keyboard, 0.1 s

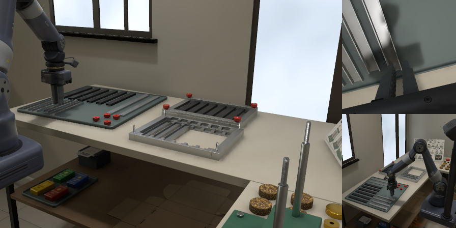R -431 386 1327, 0 100 -1, 91 0 -42, 13. Base. Camera 445, 0 31 95, 100 -1 0

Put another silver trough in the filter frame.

> d1 f11 w1
